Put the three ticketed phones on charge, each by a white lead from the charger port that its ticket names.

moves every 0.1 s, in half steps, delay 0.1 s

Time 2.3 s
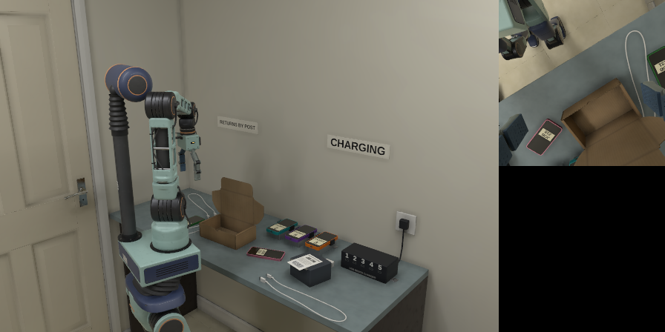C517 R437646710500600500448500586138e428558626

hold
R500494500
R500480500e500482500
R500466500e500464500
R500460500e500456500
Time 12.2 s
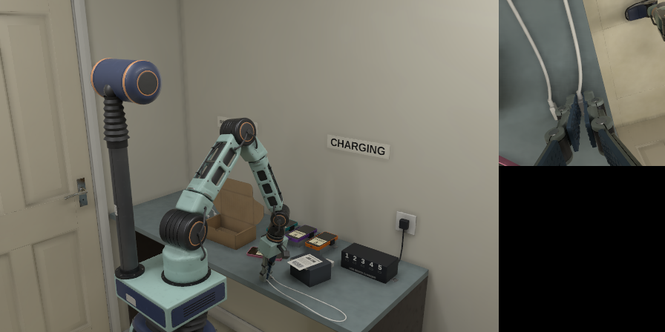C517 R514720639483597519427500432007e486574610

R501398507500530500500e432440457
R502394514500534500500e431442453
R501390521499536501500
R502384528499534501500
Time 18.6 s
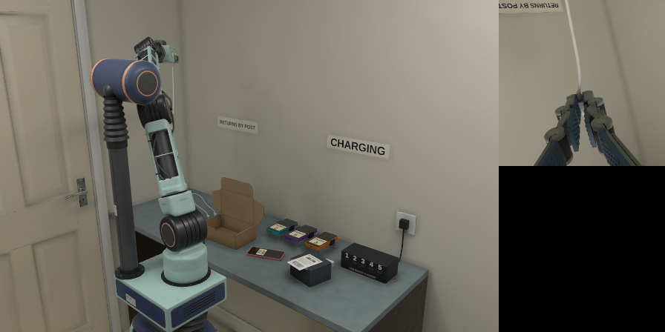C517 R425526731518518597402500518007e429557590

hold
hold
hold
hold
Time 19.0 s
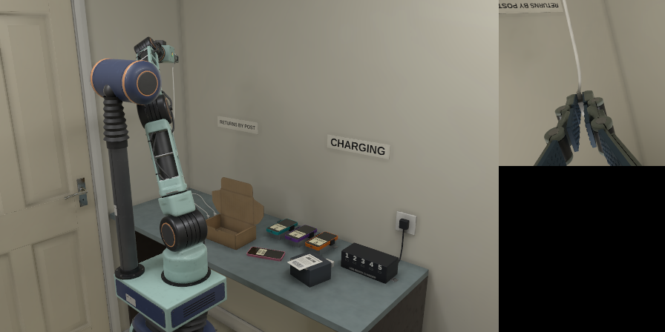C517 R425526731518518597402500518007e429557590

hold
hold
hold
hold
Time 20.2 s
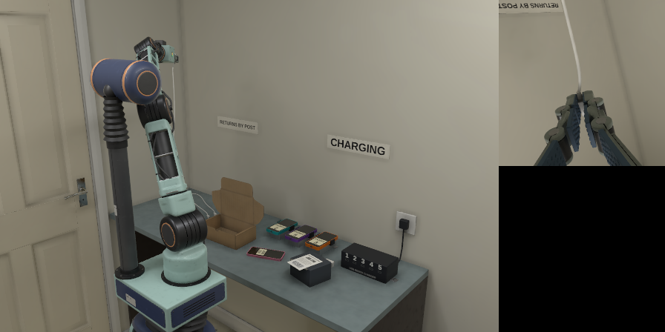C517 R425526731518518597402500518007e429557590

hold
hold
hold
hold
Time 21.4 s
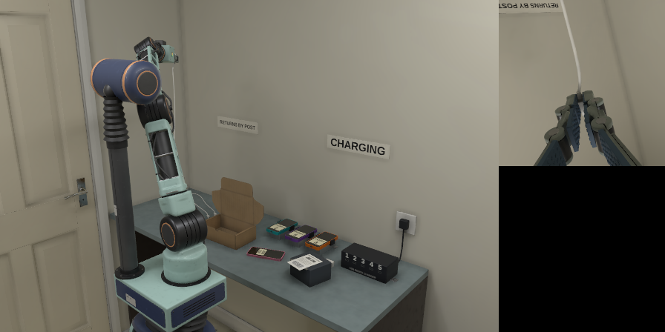C517 R425526731518518597402500518007e429557590

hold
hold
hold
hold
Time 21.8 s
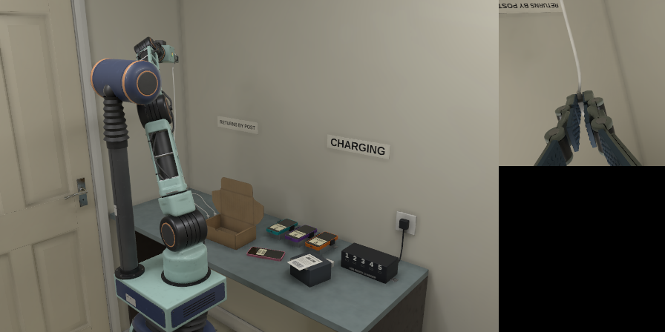C517 R425526731518518597402500518007e429557590

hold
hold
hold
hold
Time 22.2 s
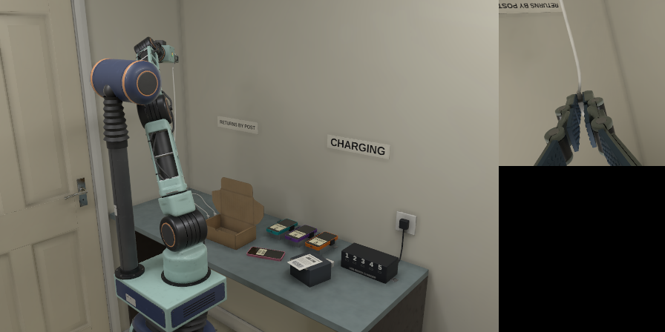C517 R425526731518518597402500518007e429557590

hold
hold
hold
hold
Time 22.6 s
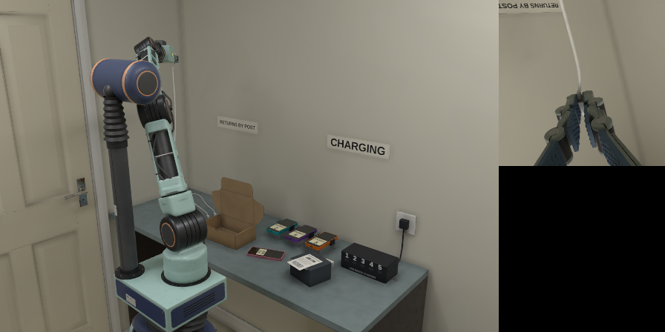C517 R425526731518518597402500518007e429557590

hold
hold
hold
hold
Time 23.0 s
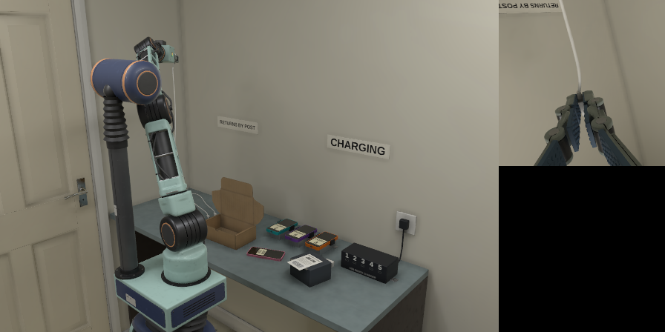C517 R425526731518518597402500518007e429557590

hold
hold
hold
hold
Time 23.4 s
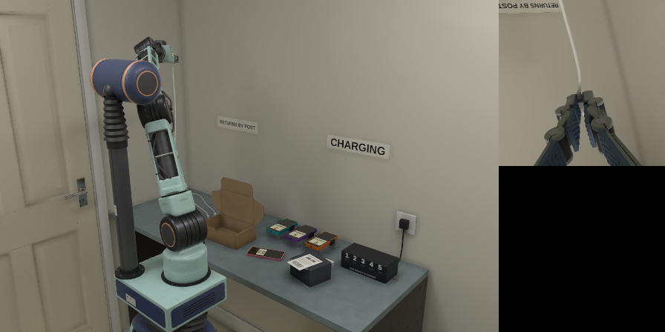C517 R425526731518518597402500518007e429557590

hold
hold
R515510486493502501500
R530518474486502502500
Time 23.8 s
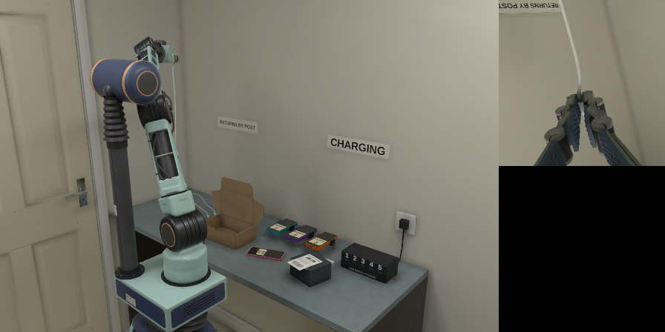C517 R425527731518518597402500519007e430557589

R538520467481504504500
R538522467480506505500
R532524470481506504500
R533524468481506504500
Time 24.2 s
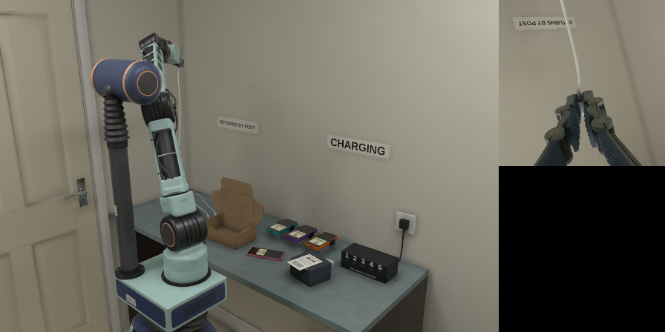C517 R432531725520530593402500521007e433555587

R539528466479508504500
R542534463477508505500
R549546456471508508500
R561556448466508510500
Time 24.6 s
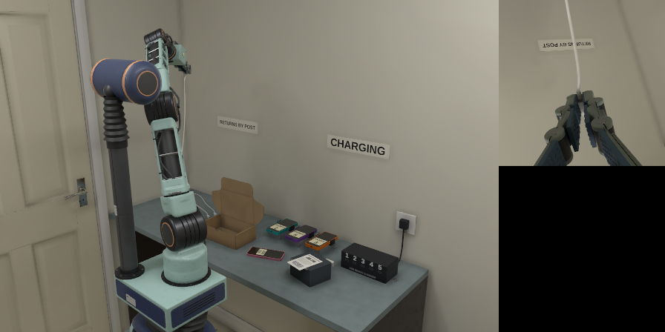C517 R441538717524546585404500527007e437554585

R568566444461508512500
R571574441459508511500
R571578441457506513500
R573580440456506514500
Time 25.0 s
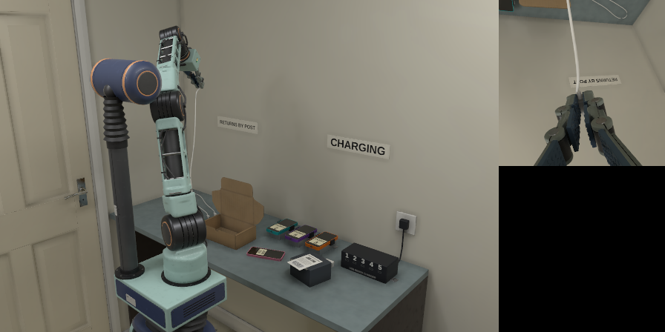C517 R456553704523570568405500532007e442553585

R574580441457506516500
R574582441459504514500
R574584441460504513500e516508523
R573584440464504512500e514506517
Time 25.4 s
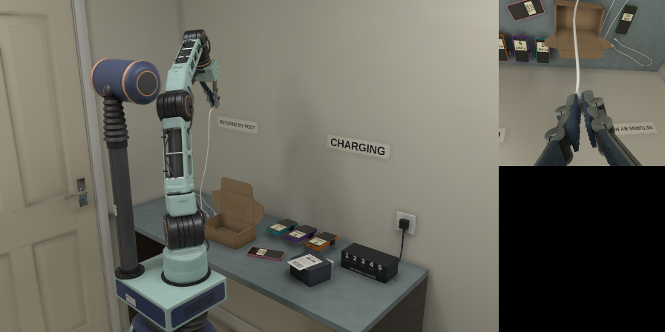C517 R471571691515589543406499535007e447554589

R573584440471506510500e516496491
R574584439481506507500e517486465
R574586436490508504500
R571588436493510504500
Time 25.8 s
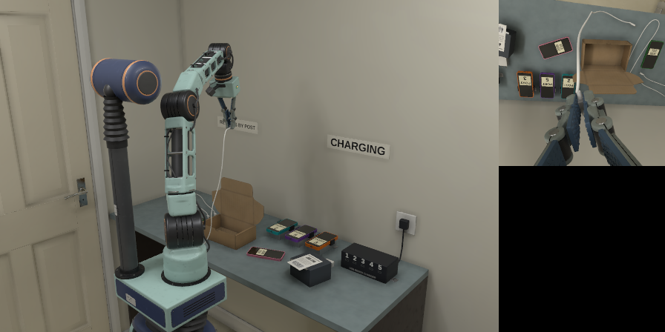C517 R487590678509596525408499538007e451552582

R573586437496510507500
R574590439497512511500
R575590437499516517500
R575592437502518520500
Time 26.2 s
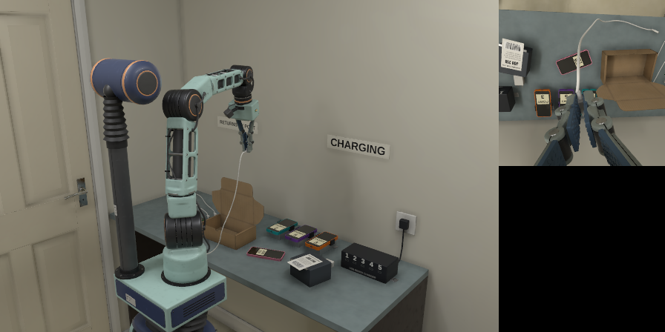C517 R502610664504597522412493546007e455550575

R575594437506522521500
R574598436511526520500
R576600434518528516500
R576600434524530513500
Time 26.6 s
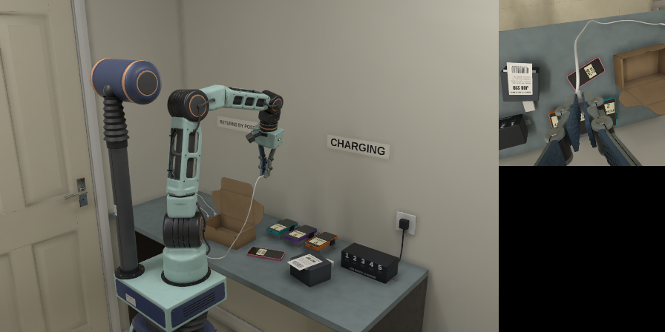C517 R518631650492595529423476559007e459550574

R576602434524532513500
R574604436524532513500e537514545
R577608436524532513500e556526565
R577610436524532513500e583540570
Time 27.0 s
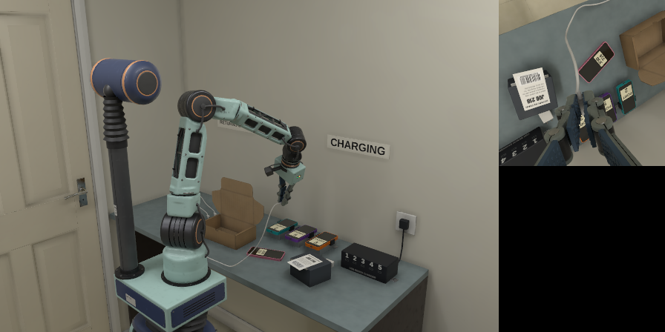C517 R532650638491588546439459568007e464552579

R577610439524530513500e607554564
R577612441524530513500
R578612443526528514500
R578612446526528514500
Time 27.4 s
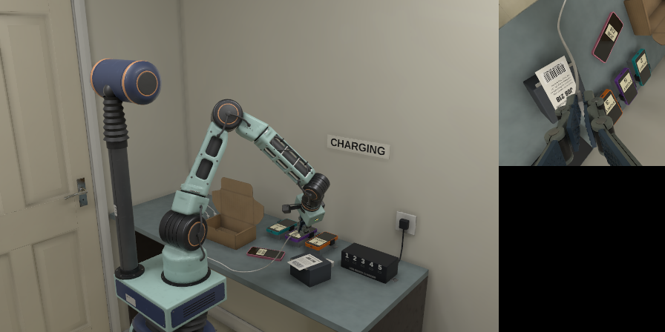C517 R551677623495576565464438570007e496569594

R574606450527524511500
R568602453525522509500e624614474
R558588459522520506500e599604468
R549574468520516503500e575590463
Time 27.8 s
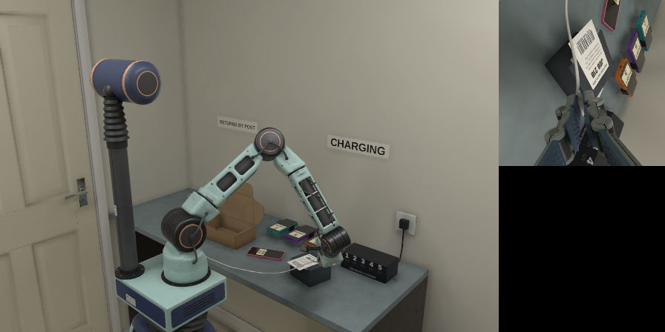C517 R566700612501562579481423561007e523593588

R543562473517512503500
R540558476515510505500
R540556479514508503500
R539556480513508502500
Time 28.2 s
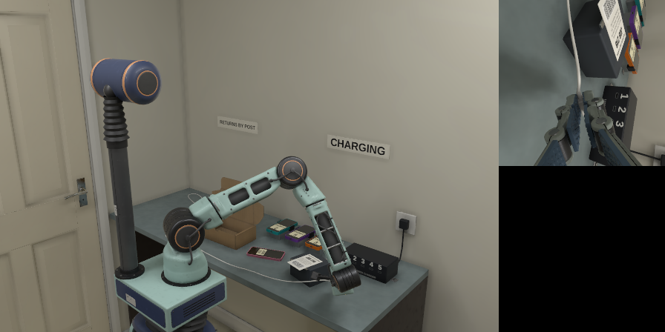C517 R576714605506551586488415552007e534610579

R542558480510508502500
R540554481507508502500
R523532489503506500500
R507510496
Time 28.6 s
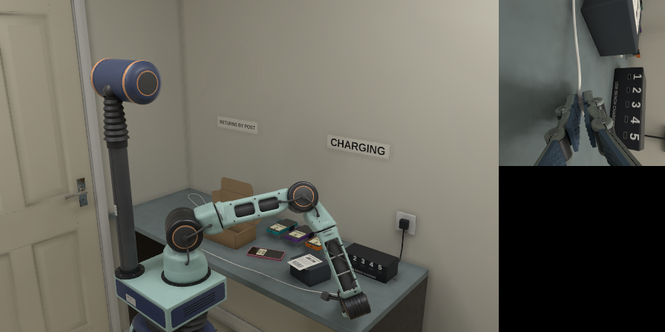C517 R584726601510545589492411546007e539624571

hold
hold
R500498500499500499521
R501492499
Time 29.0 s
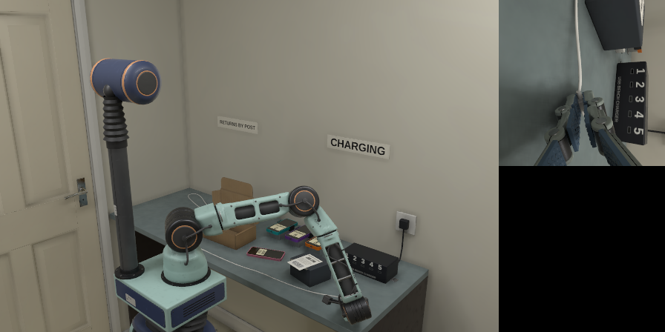C517 R585726601511545589492411546007e539624571

R499480490492498500500e492476515
R495474480482494498500e485456528
R496472487465488495500e473438553
R497474500452484493500
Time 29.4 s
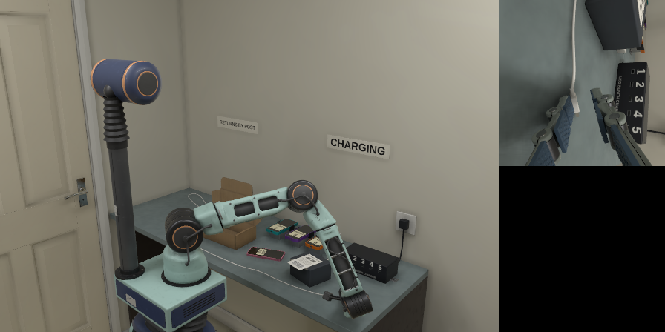C517 R584722598509554584489417554028e536615577

R495476513445484491500
R498478516441484490500
R498482516438484490500
R500486514440484488500e422470607
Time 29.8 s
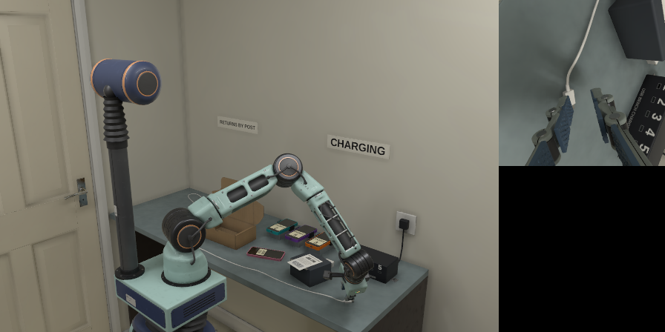C517 R584717600506582557477446581028e522601598

R500488514442484488500e420490605
R500492514442486488500
R500494511449488487500
R500494508462492489500
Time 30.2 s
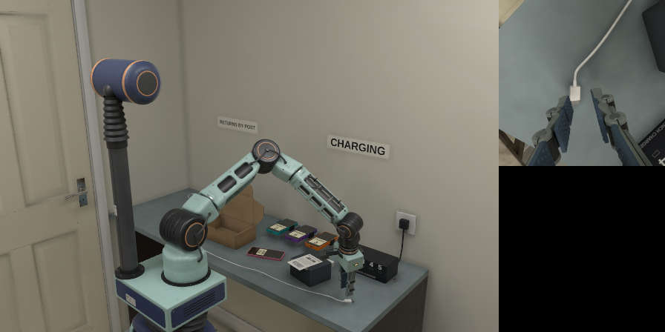C517 R583714603508597523466481592028e510600614

R500496506478496494500
hold
hold
R500500500
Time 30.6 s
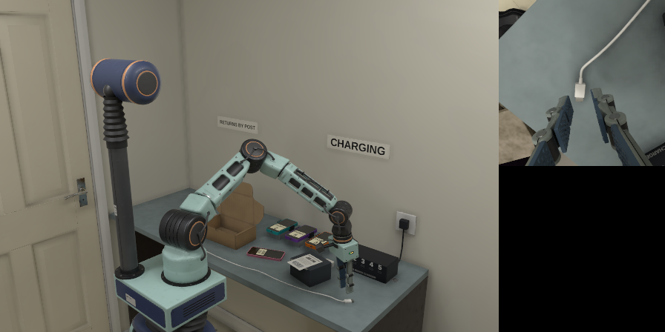C517 R584713604513599505462500593028e502602623

R499502501500502500500
R501516501500518503500
R501532501498536504500
R503542500498540504500
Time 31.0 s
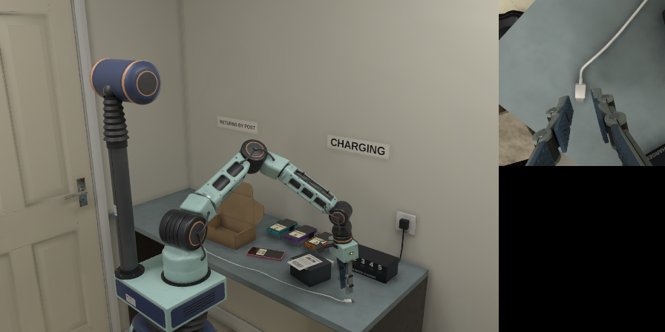C517 R584716604512599504471500596028e503606624

R501542501500536503500e508544514
R500540500500524503500
R500536500500512503500
R500526500500506500500
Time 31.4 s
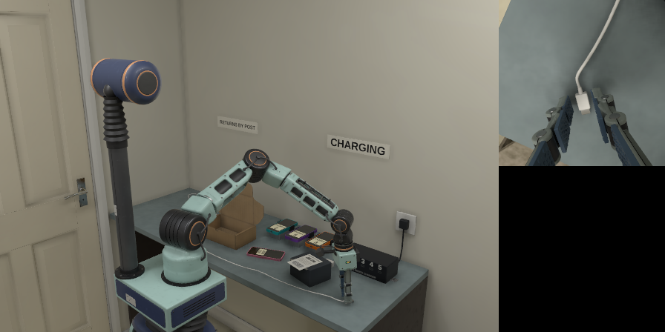C517 R584723604510599501492500600028e504612626

R500516500
R500516500
hold
hold
R500510500
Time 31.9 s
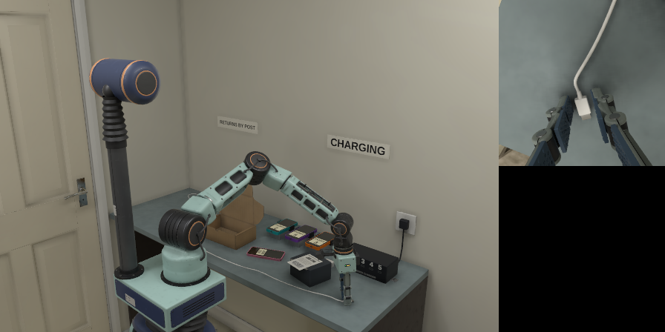C517 R584726604510599501495500600028e505614626

R500504500
hold
hold
R500504500500500500490
R500504500500500500490
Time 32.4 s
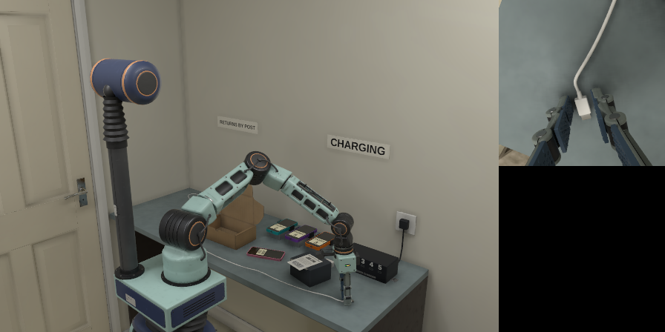C517 R584725604510600500495500600028e505614626

R500504500500500500490
R500502500500498500481
hold
hold
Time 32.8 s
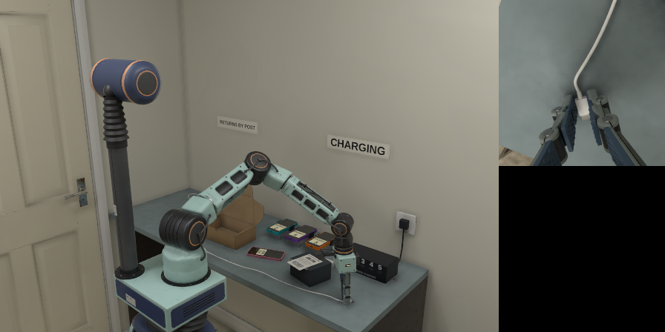C517 R584726604510600500494500600016e505614626

hold
hold
R503488506500496500500
R507466516500490500500
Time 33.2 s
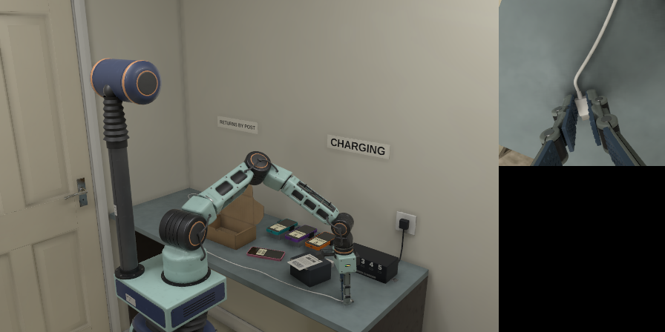C517 R584726604510600500494500600015e505614626

R516448534501480499500
R522446553500470500500e492486500
R529456569500460500500
R534472580500454500500
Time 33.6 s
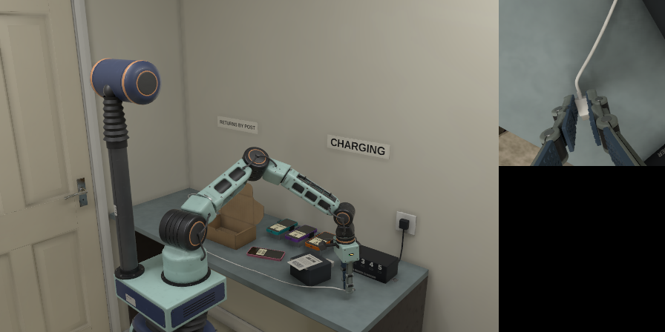C517 R587716611510599502480500598015e503610626

R537486583501452499500e519518493
R536498585503452500500e523530492
R533508579504454499500e527536491
R528514564504462499500
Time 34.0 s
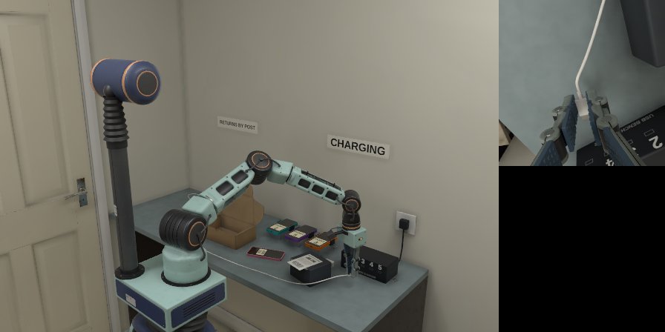C517 R595712629508600505447500585015e507614624

R521518549501472499500
R516518537501478499500
R509514524501486499500
R504506510
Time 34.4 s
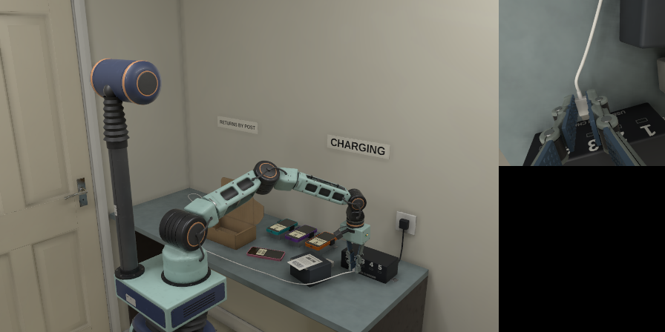C517 R600716641507599507429500570015e512622622

R501502501
hold
hold
R511500503
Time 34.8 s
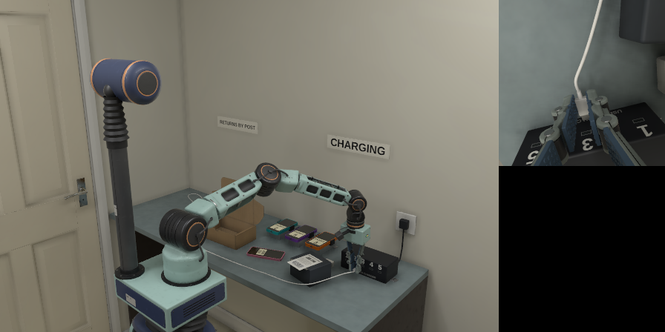C517 R601717642507599508427500568015e513623622

R521500505
R521500508
R515500510503500500500
R508500512
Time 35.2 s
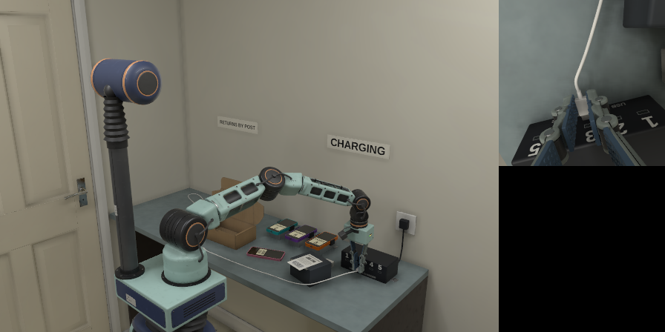C517 R604716644507599508427500568015e517626619

R507502507
R507500507
R507498507
R510498510
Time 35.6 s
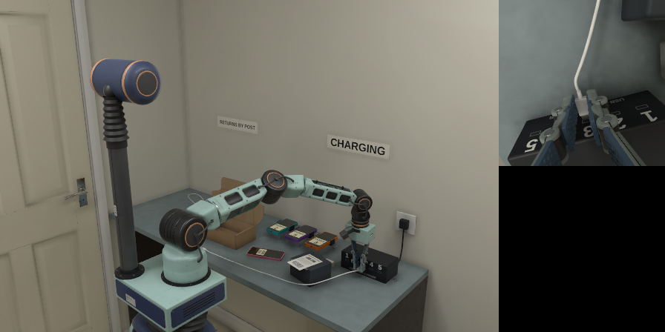C517 R605717645506600508427499568015e518629617

R512498513504500496500
R515498516
R519498520504500493500
R521498522
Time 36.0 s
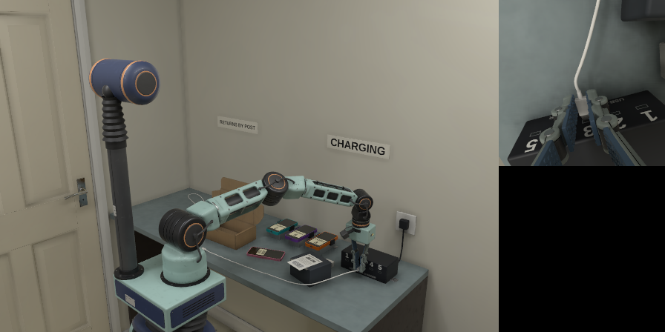C517 R605717645506600507427499568015e519630616

R522498523506500492500
hold
hold
R511498512504500493500
R500498500502500496500
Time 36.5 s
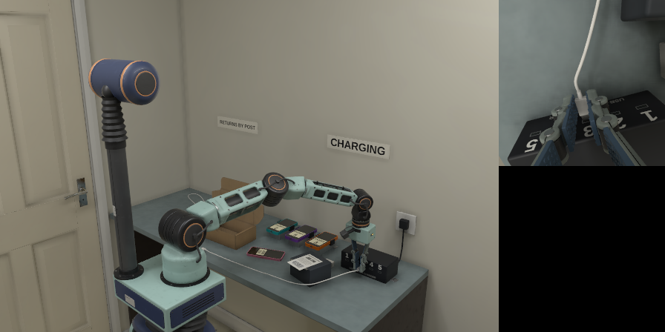C517 R605717644506599508427499568015e519629617

R496498498
R496496498
R499498499
R503500503
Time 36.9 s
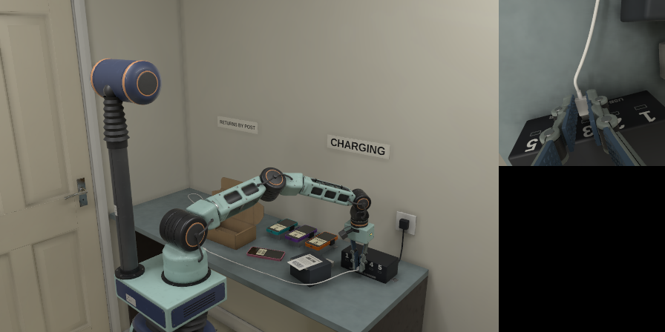C517 R605716644508599508427500568015e517626619

R504502504
R505500506
R507502507
R510502510501500499500
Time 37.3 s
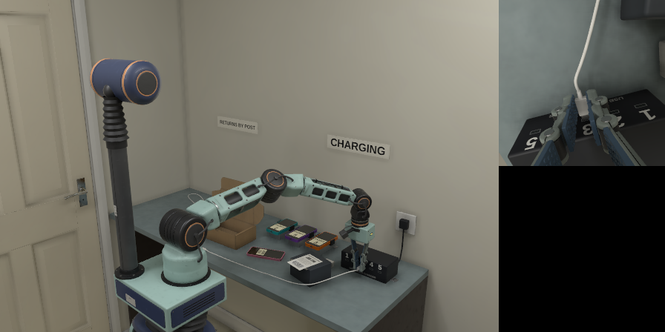C517 R605716645507599508427500568015e518628618

R512500513503500497500
R514500515504500496500
R515500516
R515500519504500496500
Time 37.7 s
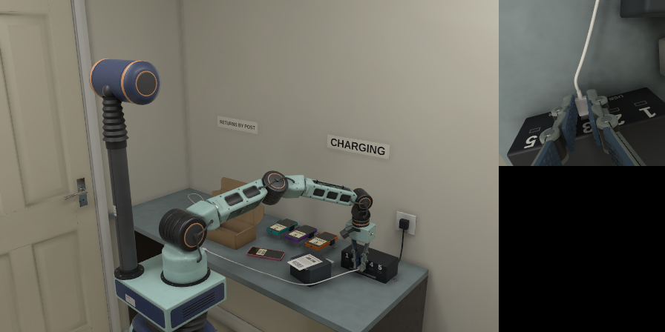C517 R606716645507599508427500568015e519629617

hold
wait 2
R515500519506500495500
R516500520
R519500523
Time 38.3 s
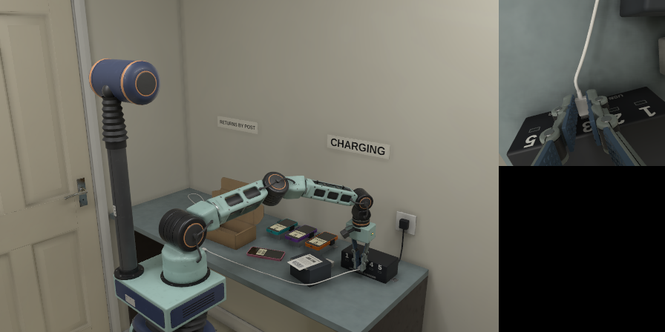C517 R606716645507599508427499568015e519629616

R520500525506500492500
hold
hold
hold
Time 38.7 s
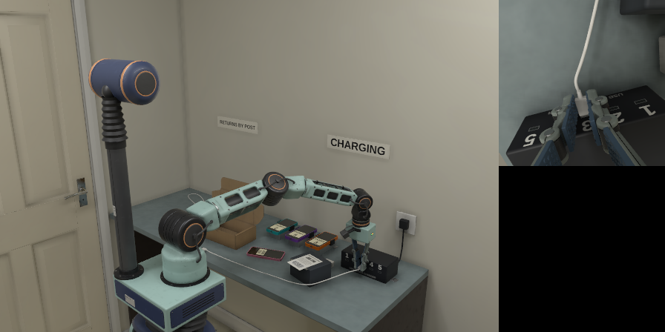C517 R607716646508599509427500569015e519629616

hold
R511498514503500497500
R505500509
R501500504501500499500
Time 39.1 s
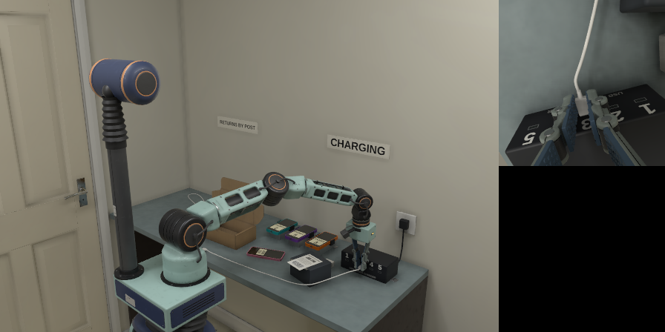C517 R607716646507599508427500568015e519629616

R497500500500500500500
hold
hold
R497500500499500501511
